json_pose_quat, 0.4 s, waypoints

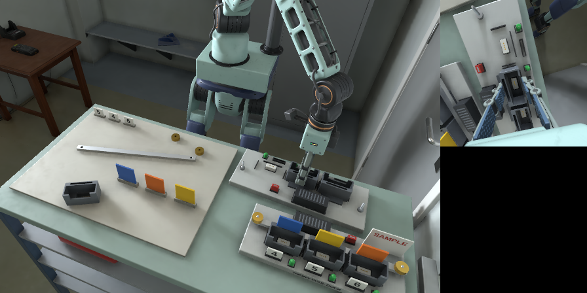R 411 347 936, 1 -1 -100, -100 9 -1, 43. Base. Camera 1070 284 1616, -69 -20 -70, -32 95 5
{"arm": {"position": [0.411, 0.347, 0.936], "rotation": [0.001, 0.675, -0.738, 0.005], "gripper": 0.043}, "base": [0.000, 0.000, 0.000]}

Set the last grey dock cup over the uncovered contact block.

{"arm": {"gripper": 0.054}}
